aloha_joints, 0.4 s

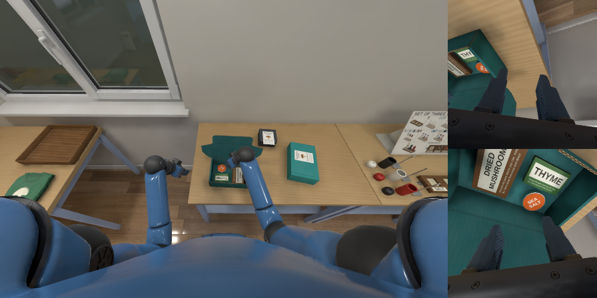R joints -19 6 105 5 -88 -13, 517 -44 151, 33 21 -92, -54 84 0, 56. L joints 9 -5 124 16 -98 -37, 457 214 188, 36 -22 -91, 54 84 1, 42. Torso joints 824. Base. Head 0 55. Camera 102 0 889, 57 0 -82, 0 -100 0
[0.156, -0.096, 2.158, 0.277, -1.712, -0.641, 0.45, -0.331, 0.100, 1.827, 0.092, -1.530, -0.230, 0.60, 0.824, 0.000, 0.000, 0.000, 0.001, 0.961]

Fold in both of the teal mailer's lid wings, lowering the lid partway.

[0.130, 0.078, 1.998, 0.407, -1.772, -0.901, 0.45, -0.027, 0.068, 1.968, 0.332, -1.691, -0.755, 0.53, 0.824, 0.000, 0.000, 0.000, 0.001, 0.961]
